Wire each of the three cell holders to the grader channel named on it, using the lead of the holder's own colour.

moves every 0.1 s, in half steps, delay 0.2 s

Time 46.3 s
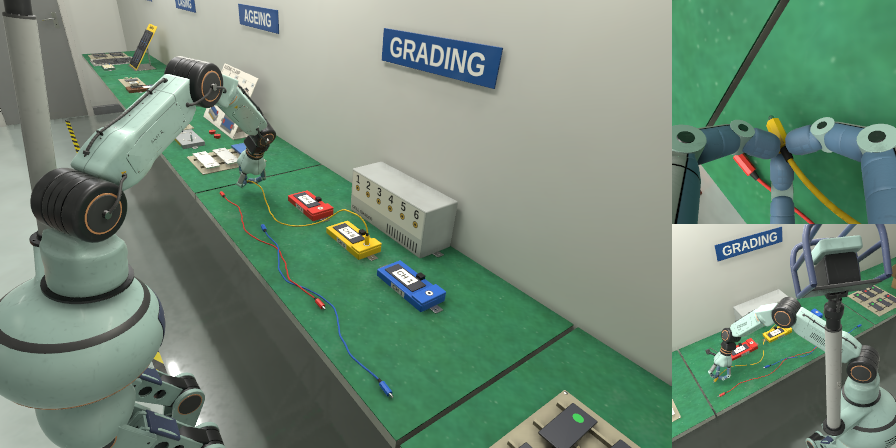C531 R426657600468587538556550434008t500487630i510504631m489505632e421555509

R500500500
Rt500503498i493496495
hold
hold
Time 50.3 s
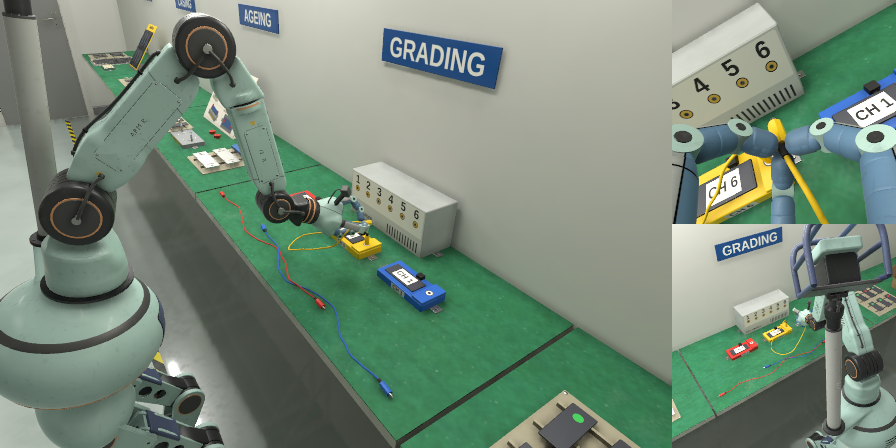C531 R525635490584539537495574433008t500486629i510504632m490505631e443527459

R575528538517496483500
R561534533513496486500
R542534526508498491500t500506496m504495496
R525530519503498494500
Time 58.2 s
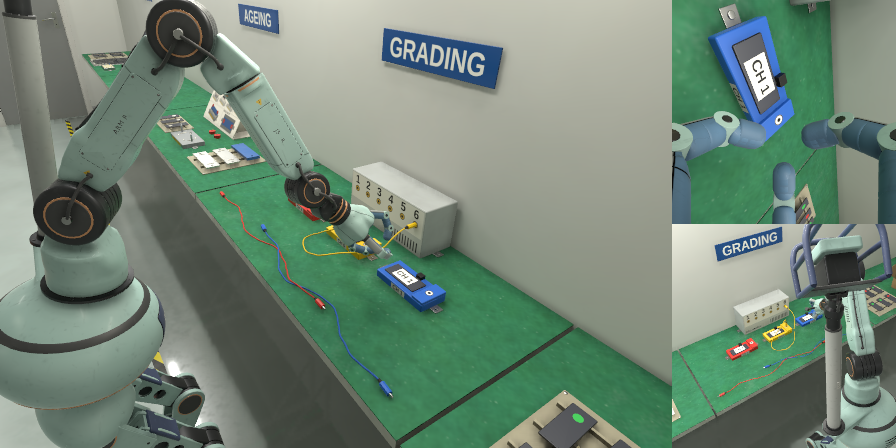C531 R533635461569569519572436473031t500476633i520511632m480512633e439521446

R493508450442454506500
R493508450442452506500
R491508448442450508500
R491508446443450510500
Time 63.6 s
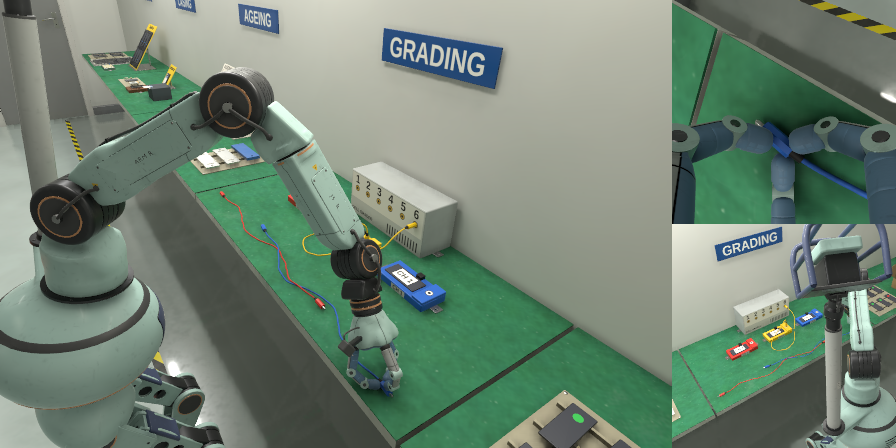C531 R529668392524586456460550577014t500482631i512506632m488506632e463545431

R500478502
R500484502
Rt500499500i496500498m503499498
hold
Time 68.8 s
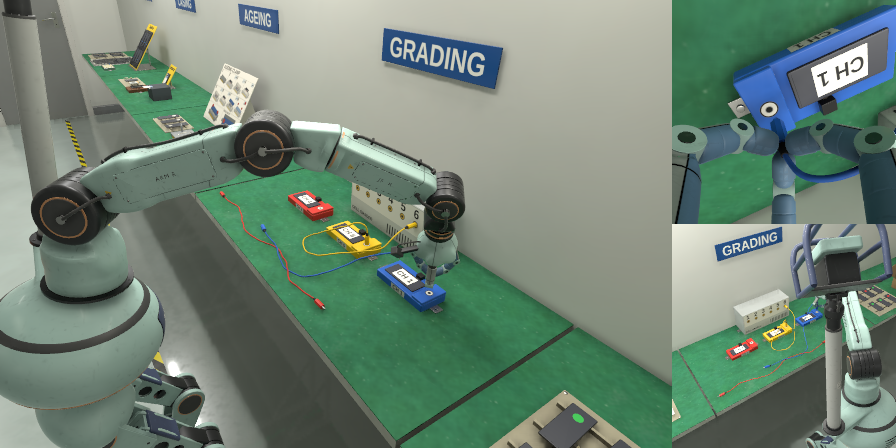C531 R560649455508596527529472591007t500487632i509505633m490505633e472564437

R502512500489500506500
R502512500
R500512500
R500510500
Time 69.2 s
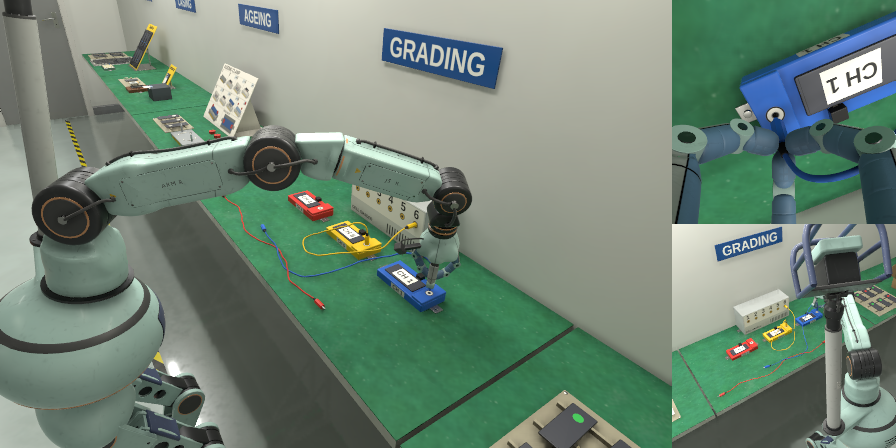C531 R561651455502598517530483594007t500487632i509505633m490505633e474572440

R500510500499500496500
R500510500499500494500
R500510500t500506497i491495493m509494493
R500512500
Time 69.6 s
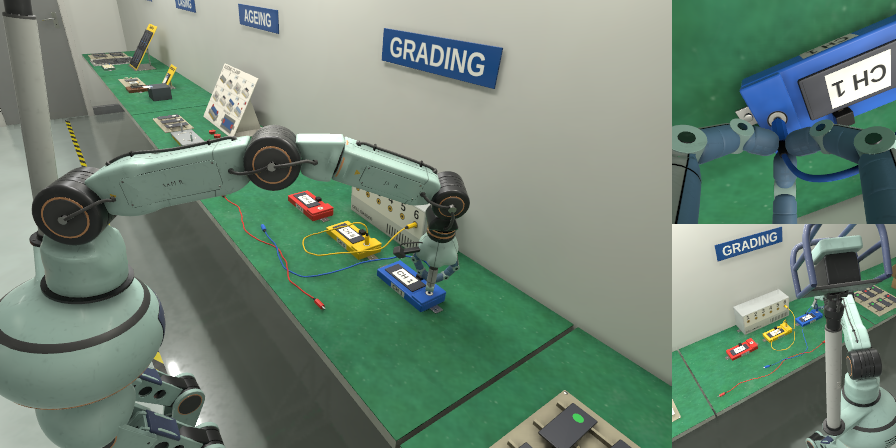C531 R561653455504599517530483594007t500487632i509505633m491506633e474572440

Rt500507496i489494492m511493492
R498510500
hold
R500508500
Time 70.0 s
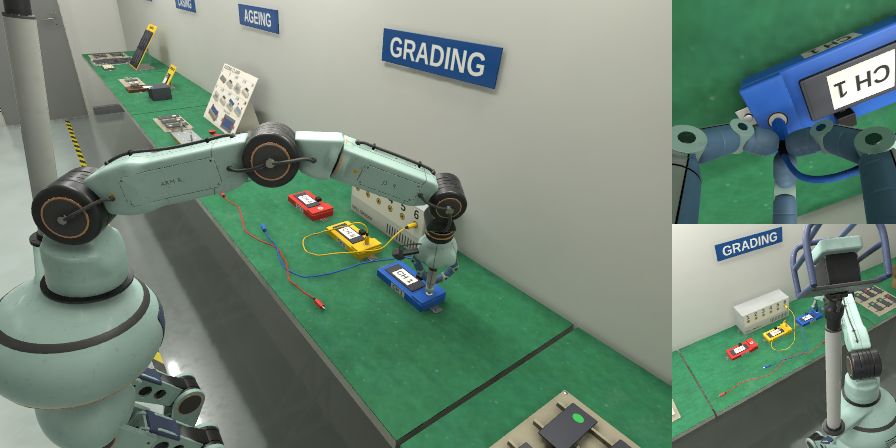C531 R561654455506598517530482594007t500487632i509505633m491506633e474571441

hold
hold
R500510500t500508495i488493490m512492489
R500514500500502500500t500512493i483490486m517489485
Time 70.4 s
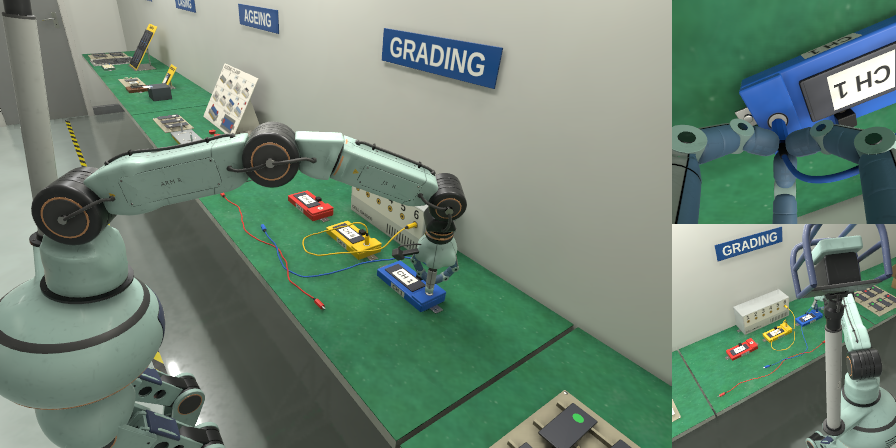C531 R561654455506598517530482594007t500487632i509505633m491506633e474571441

R500518500t500512492i483490485m518489484
R500520500500500500500
R502518500
R502520500
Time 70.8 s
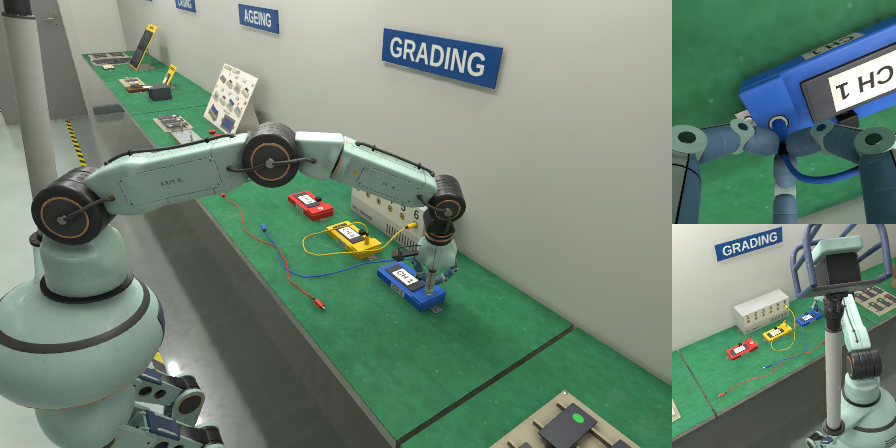C531 R561655455506598517530482594007t500487631i509506632m491507633e474571441

R502522500
hold
hold
hold
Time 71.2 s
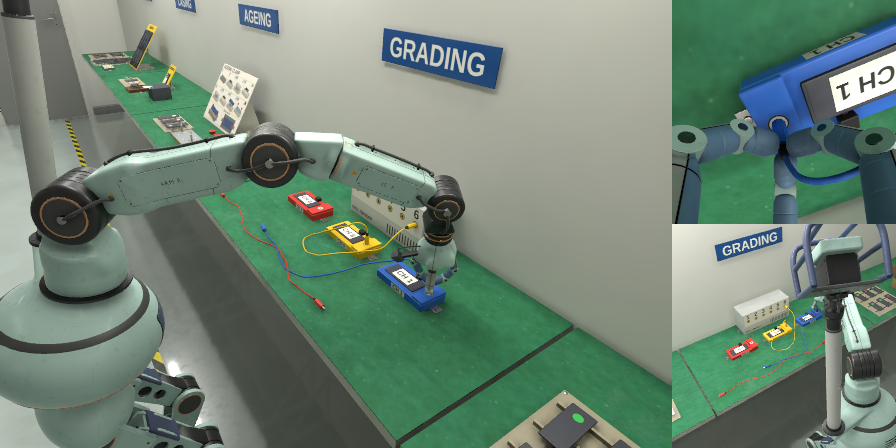C531 R561655455507598517530482594007t500487631i509506632m491507633e474571441

R500508500
R500498498500502500500
R500496498
hold
hold
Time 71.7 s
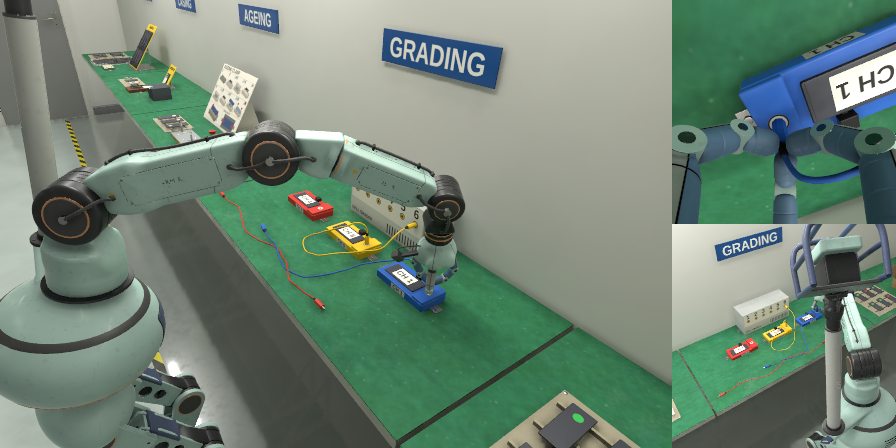C531 R561655455507598517531482593007t500487632i509505633m491507633e474570441

Rt500511492i484491486m516490485
Rt500502497i495497493m505496492
Rt500493501i507504498m493503498
Rt500489502i511506499m489505499
R500498500t500489501i513508501m487506501
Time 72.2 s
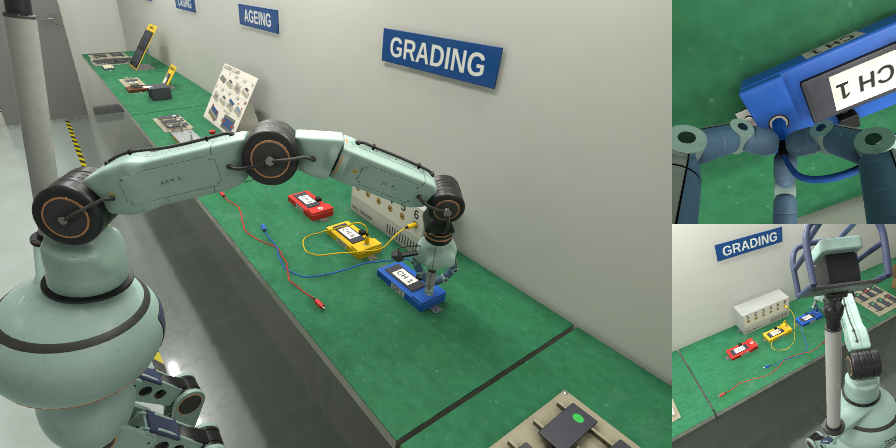C531 R561655455507598517531482593007t500486632i509505632m491506633e474570441

Rt500494500i508505502m492504501
Rt500499500i503502501m497502501
hold
R497492493
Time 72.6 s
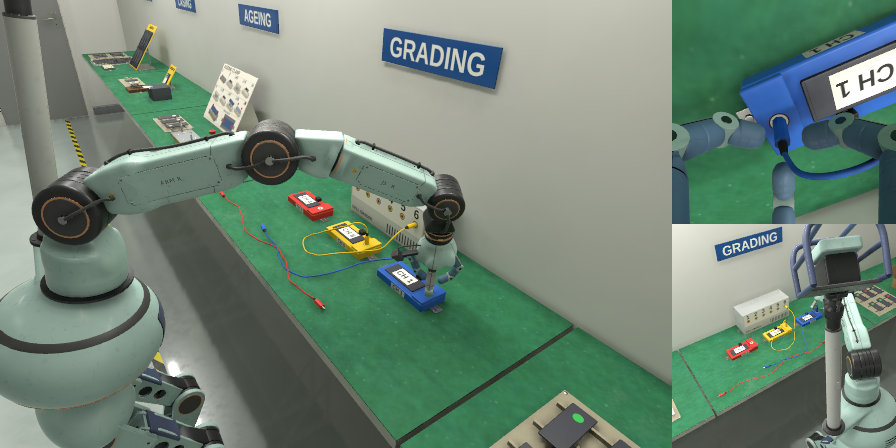C531 R561654455507598517531482593031t500476632i520512632m480511632e474570441

R495476483
R489454470500502500500
R483432456499508504500
R468424472499514506500
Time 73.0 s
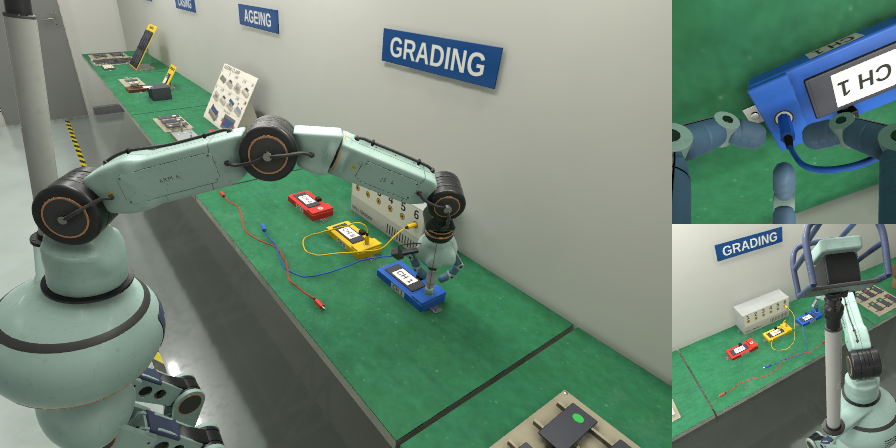C531 R560651453507598517531482593031t500477633i520512632m479512633e473568440

R446432507499518508500
R430446540498520510500
R422458561498524510500
R421470569500526512500
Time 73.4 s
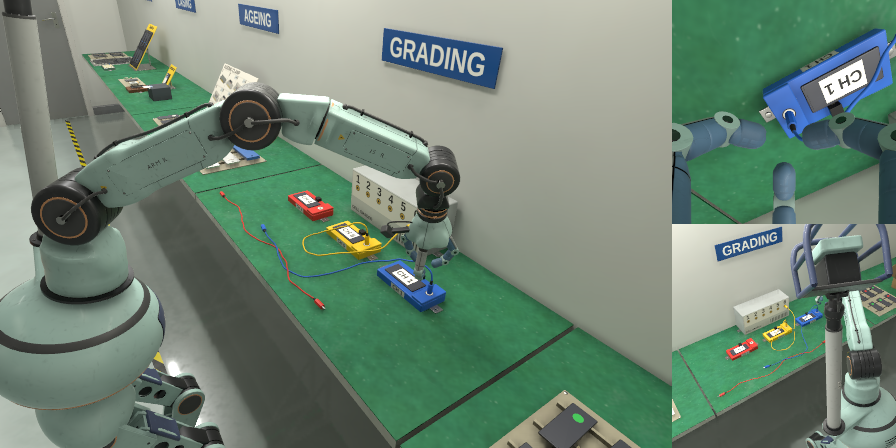C531 R551636450505599516542484589031t500477633i520512632m480512633e467553438

R422476574500528514500
R424480576500528514500
R424484576498530514500
R422488575498532514500
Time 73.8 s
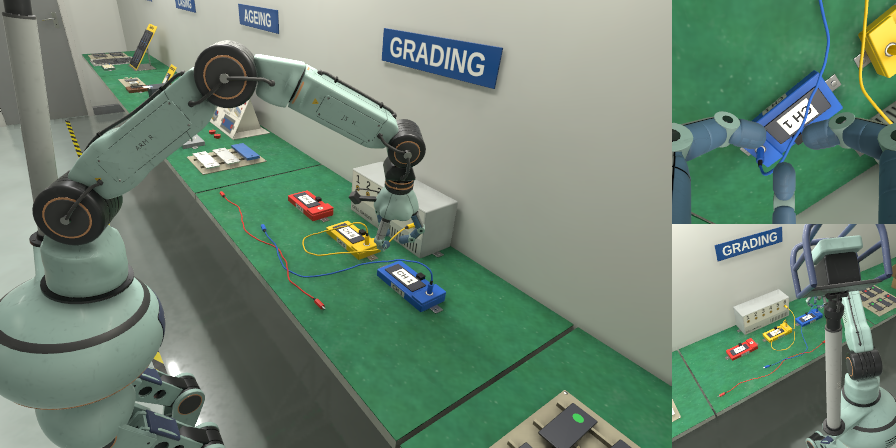C531 R534630465500599515560489579031t500477633i520512632m480512633e456537446

R422490575500532514500
R424492576500534514500
R421492577499536516500
R422494575499536516500
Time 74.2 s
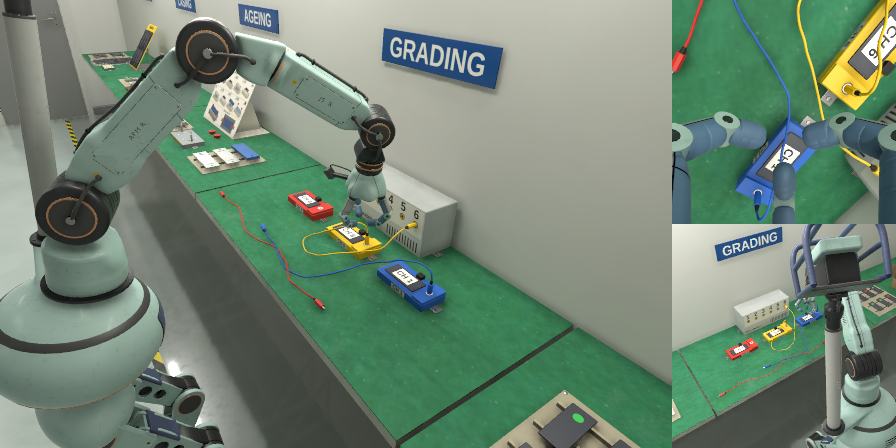C531 R517627481494599514578496562031t500477633i520512632m480512633e447528452

R422496575499536516500
R424498574499536516500
R424498574499538516500
R422498574499538516500
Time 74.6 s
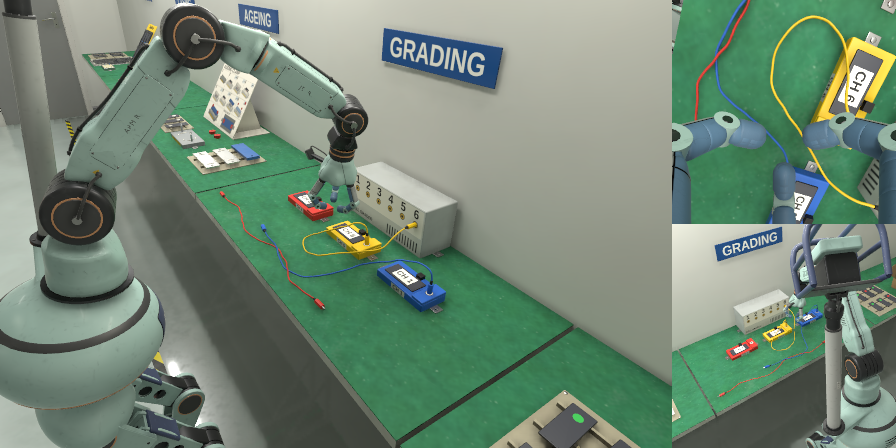C531 R500626498487598516592506539031t500477633i520512632m480512633e439524458

R422498575499538516500
R422500575499538516500
R422502575499538516500
R422504574500538514500
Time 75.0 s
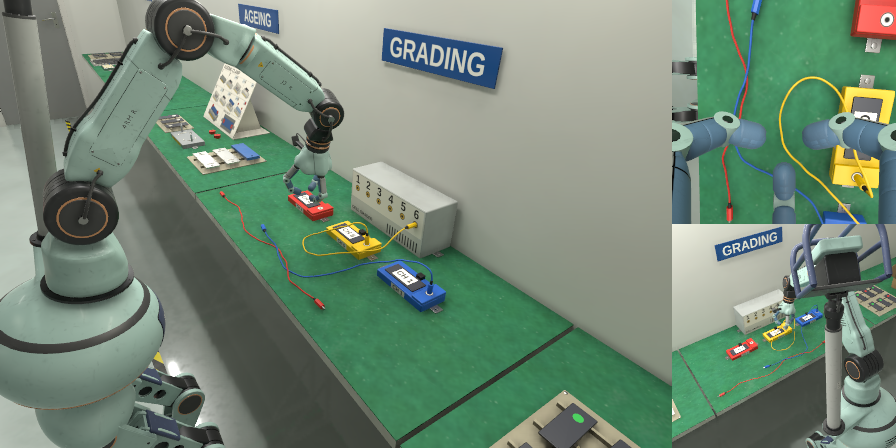C531 R482626514481596519598517511031t500477633i520512632m480512633e433521463

R424504574500538514500
R422506575499538516500
R422508575499538516500
R422512574500536514500
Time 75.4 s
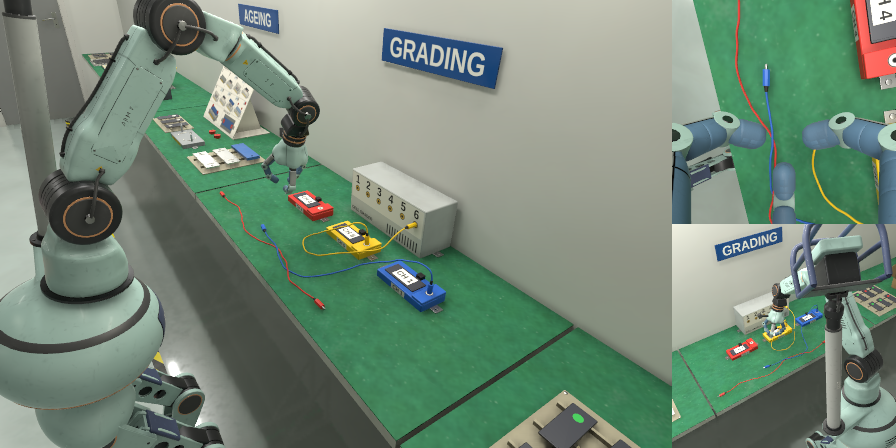C531 R465626530476594524595528483031t500477633i520512632m480512633e427519467

R420514573501536514500
R422516574502534513500
R424520574500532512500
R426524572500530512500
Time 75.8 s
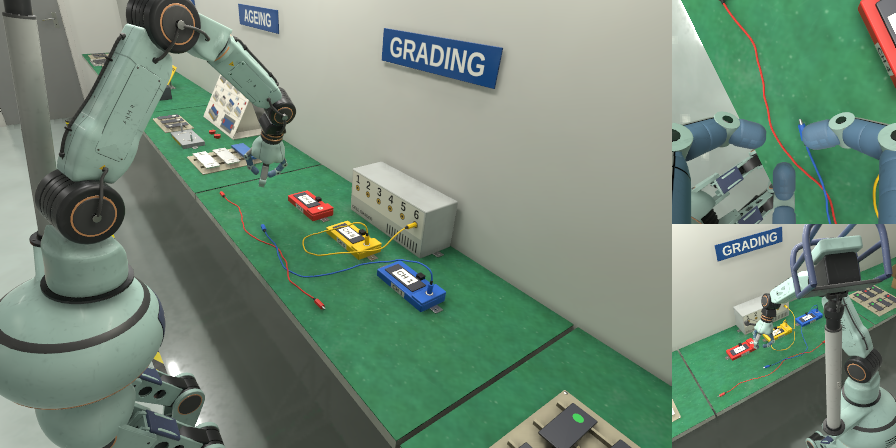C531 R448629547474591531583538459031t500477633i520512632m480512633e423519473

R424528572500530512500
R425532570500530512500
R427538570500528510500
R429542569500524510500
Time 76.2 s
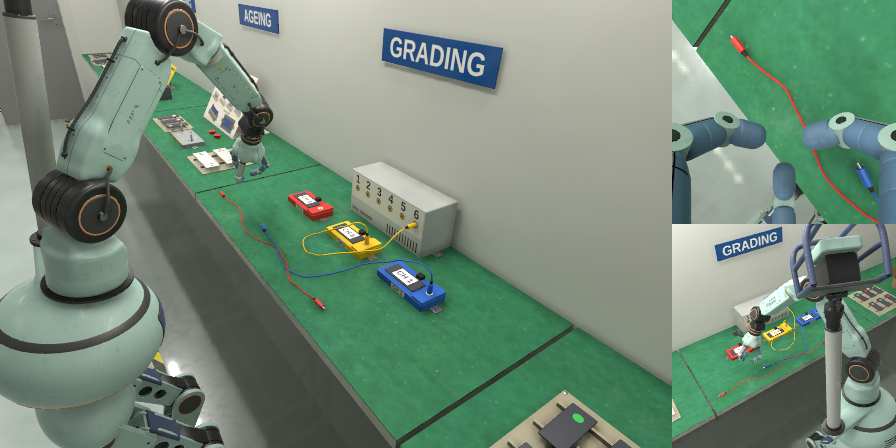C531 R431635563473589536567544441031t500477633i520512632m480512633e419522480

R429548569500522510500
R438554562501520508500
R452558552501518506500
R467556537501512504500
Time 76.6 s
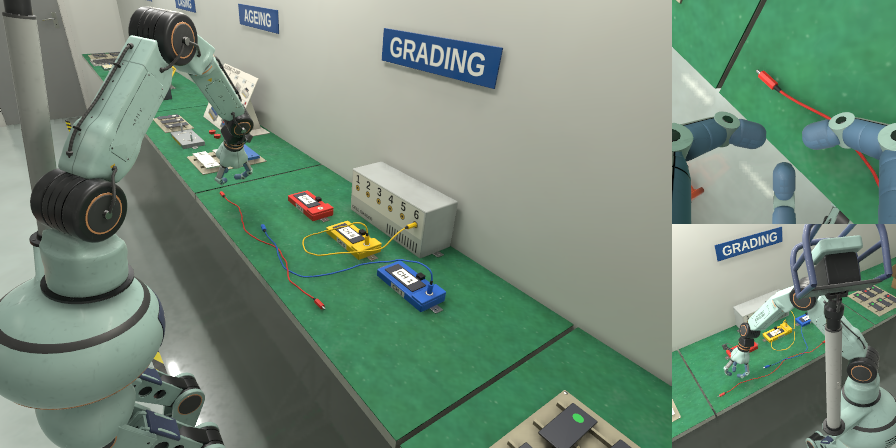C531 R415644578473588540552548429031t500477633i520512632m480512633e415528491

R482548521502506502500
R492534509502502500500
R499514504
hold
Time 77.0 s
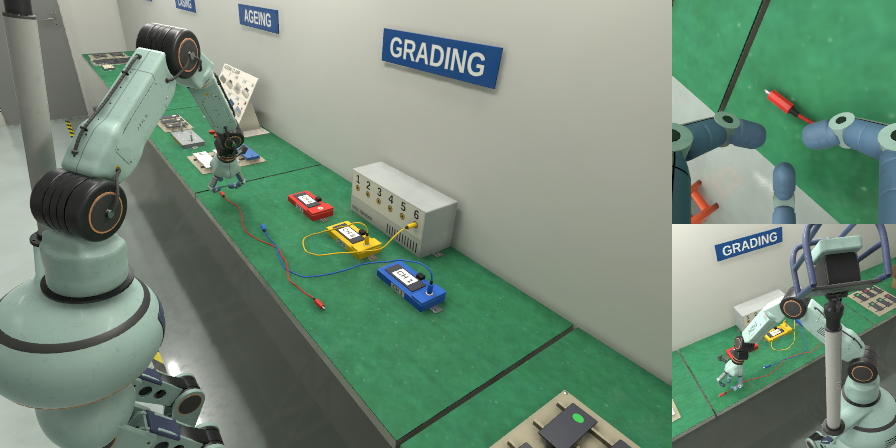C531 R409655585474587542545549426031t500477633i520512632m480512633e413537501

hold
hold
R499510508
R495518515
R492526521500498500500
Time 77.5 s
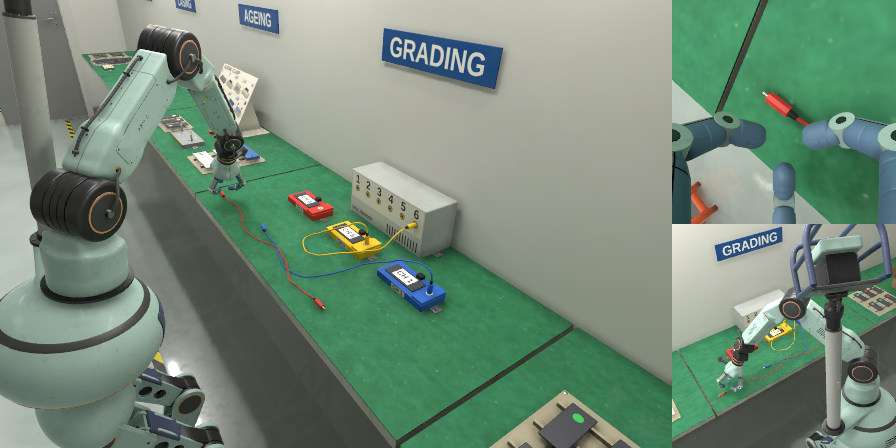C531 R409656585474587542545550426031t500477633i520512632m480512633e413538502

R492528523
R492530521
R493528517502498500500
R492526509
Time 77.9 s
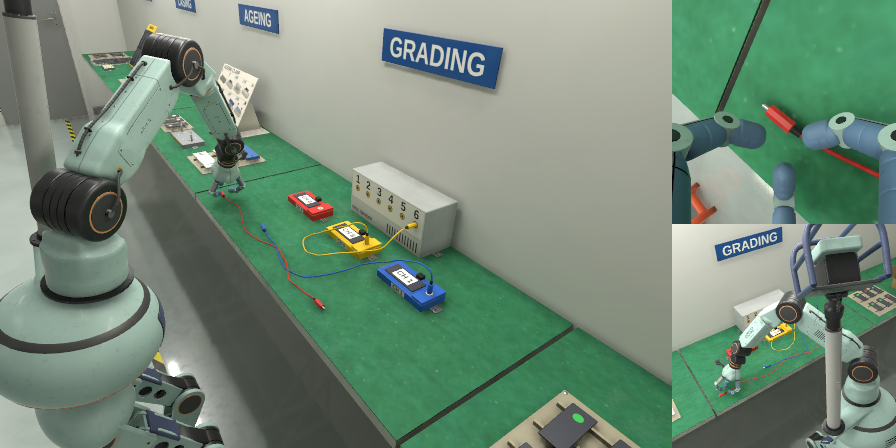C531 R408661589474587542546550426031t500477633i520512632m480512633e413543506

R495520505
R497516504
R500512502
hold
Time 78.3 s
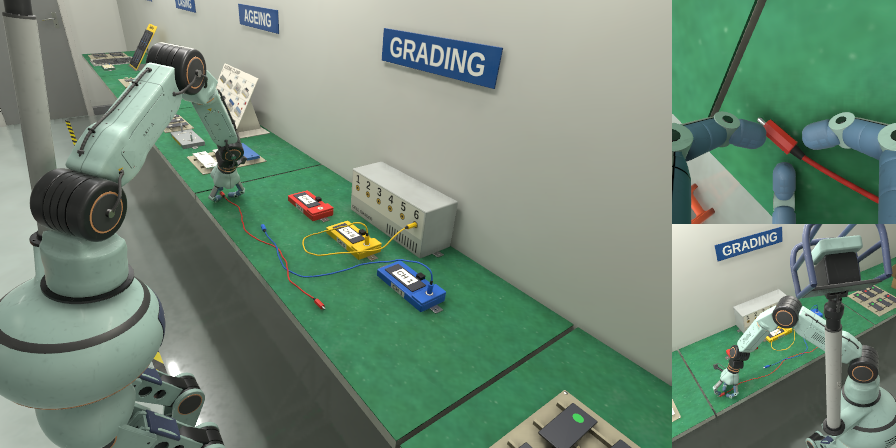C531 R406667592473586542546550427031t500477633i520512632m480512632e413548509

Ri500501502
hold
Ri501502503m500503502
Rt500506500i497500502m504500502
Rm504500501
R500510502i496499501
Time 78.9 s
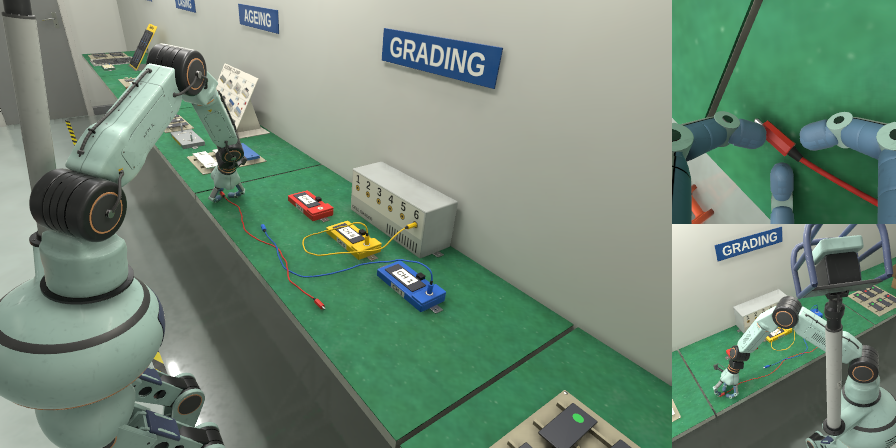C531 R406667591473587543546550427030t500477633i520510631m479510631e413548509

Rt500504500i496499501m504499501
Ri496499501m504499501
Ri496499501m504499501
Rt500504500i496498500m505498500
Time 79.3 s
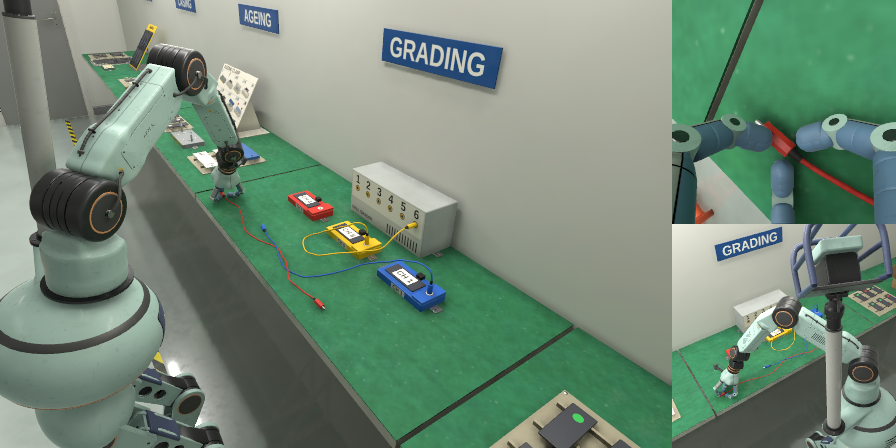C531 R407667592473586543546550427022t500481633i517509632m482509632e413548509

Ri496498500m505498500
Rt500504500i496497500m505498500
Ri499500500m500501500
Rt500504500i500500499m500501499
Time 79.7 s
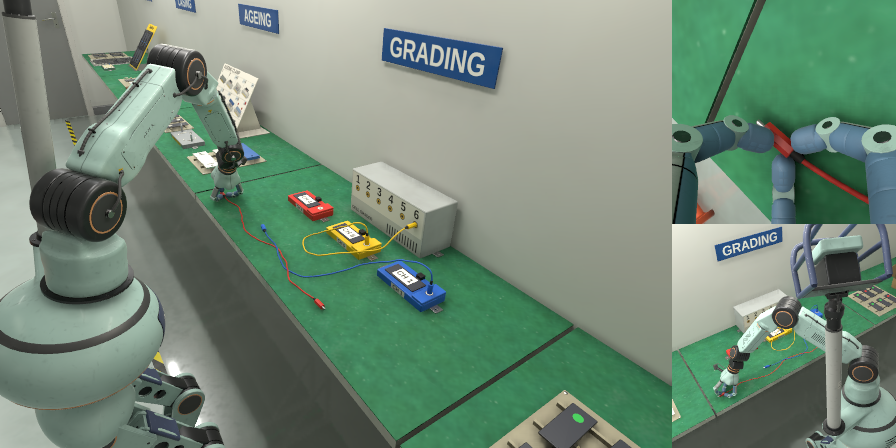C531 R406667592473586543546551427015t500483632i513507633m487507633e413548509

Rt500501499i497499498m503499498
Rt500503498i494497496m507496496
hold
R498506498
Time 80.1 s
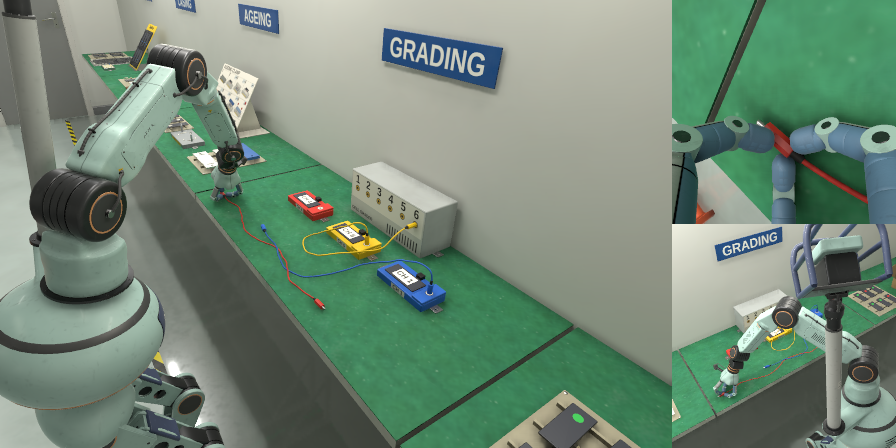C531 R406667592473586543546551427014t500483632i512507633m487507633e413548509

R498500500i494498497
R500492500
R500482500
R500476498
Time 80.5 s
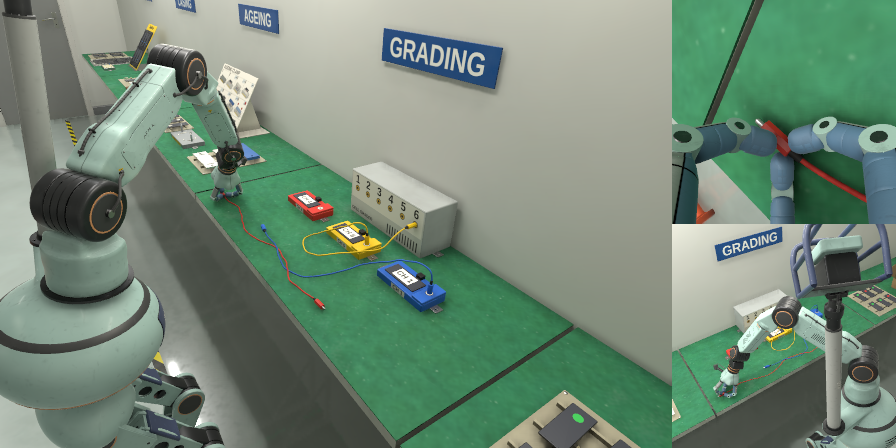C531 R406667592473586543546551427011t500485630i512505633m488505633e413548509

R500484498t500501500i496498498m504499498
hold
Rt500501500
Rt500501500i496499498m505499498
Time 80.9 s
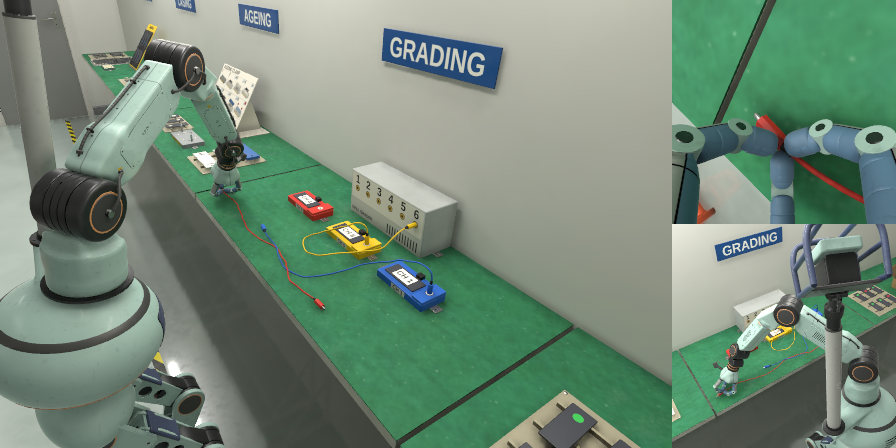C531 R406663591473586543546550427007t500486631i509504631m490504631e412546508

hold
R500494500t500502499i494498497m506498497
R502476500t500503499m507498496
R511456496498500498500i493497496
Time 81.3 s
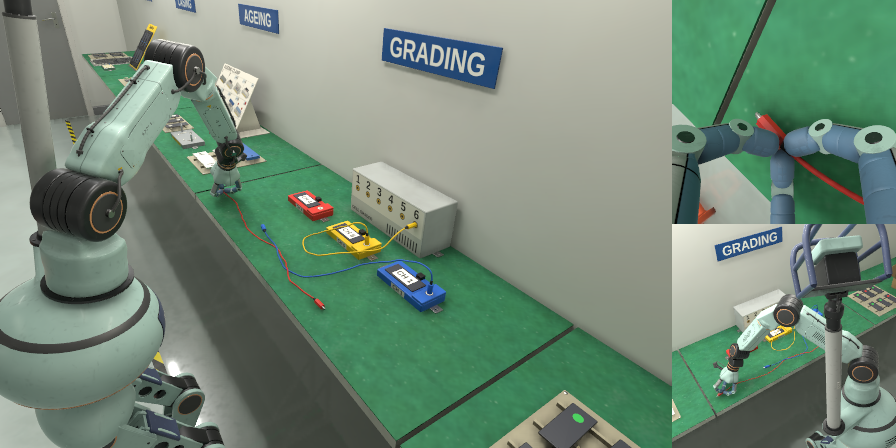C531 R407663591473586543546550427006t500487631i509504632m491504632e412546508

R530436489491498492500
R549426484484494487500m507497496
R563424479477492480500
R571428476474490475500i492498496
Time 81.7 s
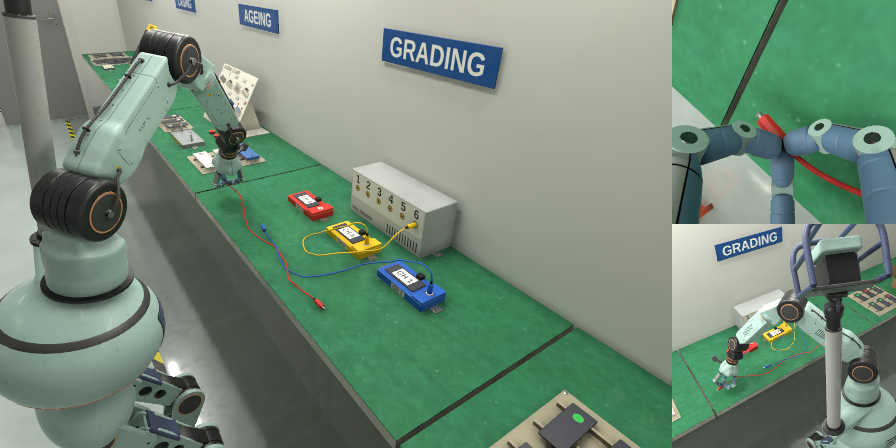C531 R411652590476589539549546426004t500489630i509503632m491504632e412540504

R582434474471490470500t500501501m508498496
R591448469467490468500
R595464466463488467500i492498495m508498495
R597476466462488465500t500501500i491498495
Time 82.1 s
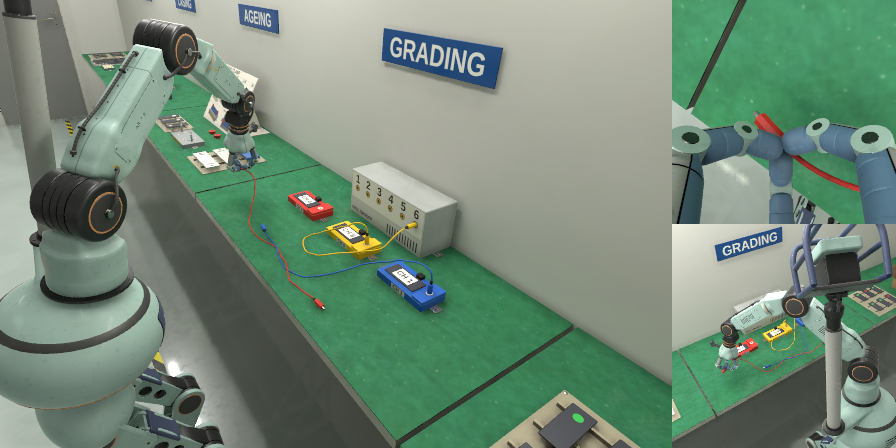C531 R427638584491598520561521423003t500490630i509502633m491502633e412535499

R597488466462488465500m509498495
R598496465462486465500t500501500
R600502465462486463500
R600506465464488465500
